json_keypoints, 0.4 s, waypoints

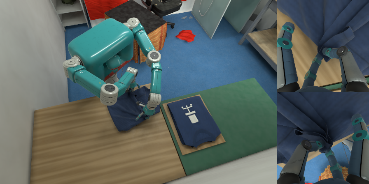R 280 -17 58, -3 -10 -99, -93 36 -1, 0, tips 0 -4 121, 75 0 122, 0 7 125, -76 0 122. L 519 -106 60, -5 -29 -96, -93 36 -7, 0, tips 0 8 120, 75 0 122, 0 -4 124, -75 0 122. Base. Camera 760 -451 1132, -34 37 -86, 74 67 0
{"right": {"points": [282.9, -5.6, 177.2, 288.9, -20.9, 57.9, 270.2, -13.7, 57.7], "thumb": [0.0, -4.3, 120.8], "index": [75.4, 0.0, 122.1], "middle": [0.0, 7.4, 124.9], "ring": [-75.9, 0.0, 121.9]}, "left": {"points": [524.1, -71.7, 174.9, 509.3, -102.8, 59.5, 527.9, -110.0, 60.8], "thumb": [0.0, 7.9, 120.1], "index": [74.8, 0.0, 121.9], "middle": [0.0, -4.4, 124.4], "ring": [-75.4, 0.0, 121.9]}, "base": [0.0, 0.0, 0.000]}

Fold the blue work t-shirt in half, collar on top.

{"right": {"points": [283.2, -4.4, 176.6, 289.3, -19.5, 57.3, 270.7, -12.3, 57.1], "thumb": [0.0, 22.6, 96.9], "index": [75.3, 0.0, 122.2], "middle": [0.0, -35.0, 76.1], "ring": [-75.5, 0.0, 122.1]}, "left": {"points": [525.2, -71.3, 174.0, 509.6, -101.9, 58.6, 528.2, -109.2, 59.7], "thumb": [0.0, -17.3, 99.1], "index": [74.9, 0.0, 121.9], "middle": [0.0, 36.4, 75.6], "ring": [-75.7, 0.0, 121.5]}}
